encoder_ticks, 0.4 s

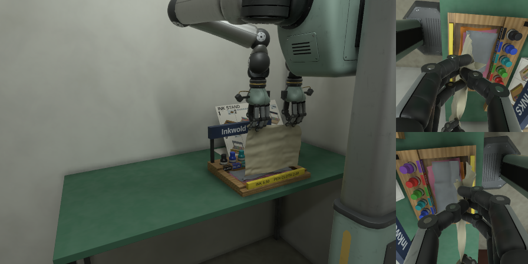R joints 98 21 -117 139 -69 -14 23, 301 -101 251, 3 0 -100, -100 -1 -3, 0, tips 0 2 141, 23 3 144, 0 15 148, -23 4 144. L joints 97 17 -113 136 -71 -12 26, 303 73 256, 3 0 -100, 100 -2 3, 0, tips 0 7 145, 23 5 144, 0 -10 149, -23 1 144. Torso joints 917. Base. Camera -445 653 490, 88 -40 -26, -42 -91 -3
3166,2288,721,3627,1261,1892,2312,0,0,2,141,23,3,144,0,15,148,-23,4,144,3155,2238,760,3598,1239,1916,2340,0,0,7,145,23,5,144,0,-10,149,-23,1,144,917,0,0,2048

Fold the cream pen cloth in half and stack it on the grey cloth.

3158,2310,723,3602,1275,1928,2272,0,0,7,138,23,3,144,0,3,143,-23,3,143,3146,2235,766,3603,1242,1939,2353,0,0,-8,137,23,6,143,0,6,142,-23,4,143,917,0,0,2048
